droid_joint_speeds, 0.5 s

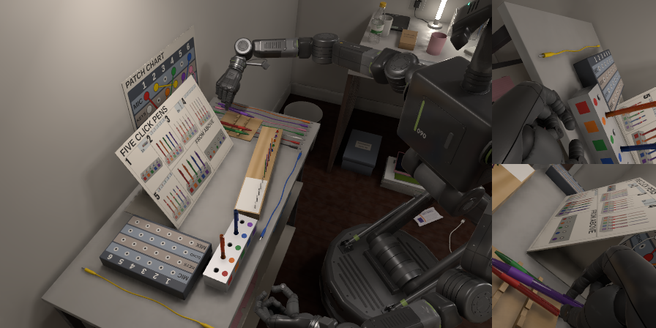R joints 60 75 -54 53 132 -68 -85, 503 -575 867, 25 10 -96, 66 71 25, 0, tips 15 37 125, 16 58 126, 6 44 68, -9 41 60, -21 40 55. L joints 48 26 -27 54 110 -52 25, 659 150 842, -1 -100 -2, -93 0 36, 4, tips 17 -33 107, 18 -61 108, 6 -43 75, -10 -40 66, -21 -39 60. Torso joints 228. Base. Camera 872 530 1695, -27 -66 -70, -93 37 0

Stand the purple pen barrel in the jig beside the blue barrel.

[-0.07, 0.33, 0.02, 1.25, -0.65, 0.96, 0.68, 1.00, 0.000, 0.000, 0.000, 0.000, 0.000, 0.000, 0.000, 0.000, -0.003, -0.002, 0.002, -0.002, 0.000, 0.000, 0.000, 0.00, 0.00, 0.00, -0.01, 0.00, 0.00, 0.00, 0.96, 0.000, 0.000, 0.000, 0.000, 0.000, 0.000, 0.000, 0.000, 0.000, 0.000, 0.000, 0.000, 0.000, 0.000, 0.000, 0.000, 0.000, 0.000, 0.000]
